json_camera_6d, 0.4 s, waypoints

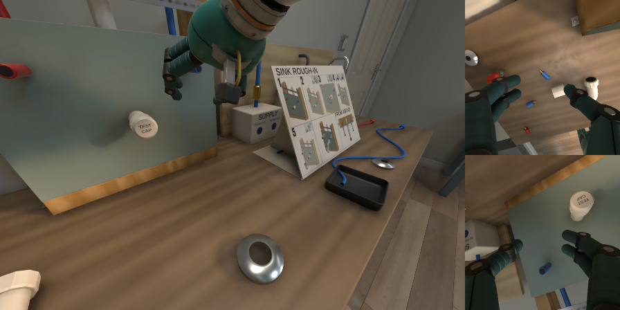R -59 -110 277, -49 19 85, -87 -9 -48, 57, tips 0 -38 146, 12 36 147, -12 36 147. L -463 7 115, -1 86 51, 97 -12 21, 63, tips 0 40 146, 12 -39 147, -12 -39 147. Base. Head -14 30. Camera 266, 0 -87 -50
{"right": {"position": [-0.059, -0.110, 0.277], "rotation": [0.015, 0.977, -0.213, -0.874, -0.090, -0.478], "gripper": 0.057, "thumb": [0.000, -0.038, 0.146], "index": [0.012, 0.036, 0.147], "middle": [-0.012, 0.036, 0.147]}, "left": {"position": [-0.463, 0.007, 0.115], "rotation": [-0.239, -0.493, 0.837, 0.971, -0.117, 0.209], "gripper": 0.063, "thumb": [0.000, 0.040, 0.146], "index": [0.012, -0.039, 0.147], "middle": [-0.012, -0.039, 0.147]}, "base": [0.000, 0.000, 0.000], "head": [-0.244, 0.523]}

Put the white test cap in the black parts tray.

{"right": {"position": [-0.117, -0.044, 0.264], "rotation": [-0.235, 0.959, 0.157, -0.764, -0.083, -0.640], "gripper": 0.057, "thumb": [0.000, -0.038, 0.145], "index": [0.012, 0.036, 0.146], "middle": [-0.012, 0.036, 0.146]}, "left": {"position": [-0.462, 0.007, 0.115], "rotation": [-0.239, -0.492, 0.837, 0.971, -0.117, 0.209], "gripper": 0.063, "thumb": [0.000, 0.041, 0.146], "index": [0.012, -0.040, 0.147], "middle": [-0.012, -0.040, 0.147]}, "base": [0.000, 0.000, 0.000], "head": [-0.244, 0.522]}
